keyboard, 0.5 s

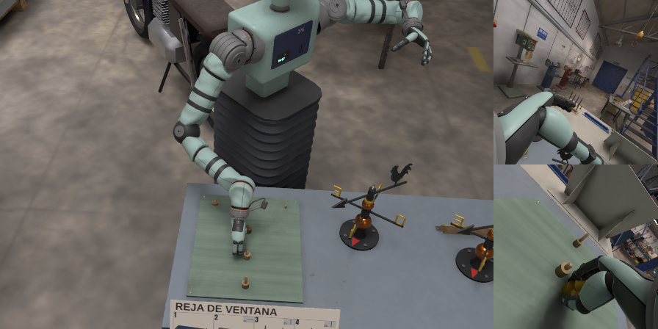R 26 1349 1035, 0 100 0, -17 0 -99, 19, tips 13 24 104, 20 55 105, 5 55 105. L 529 802 1371, -61 31 -73, -76 3 65, 81, tips 13 10 103, 18 -89 104, 3 -89 105. Base. Camera 2124, 3 68 73, 100 -4 0

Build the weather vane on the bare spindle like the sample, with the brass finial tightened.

R> d25 r63 w4 q8 x15 thumb 0 -5 1 index 0 2 0 middle 0 2 0
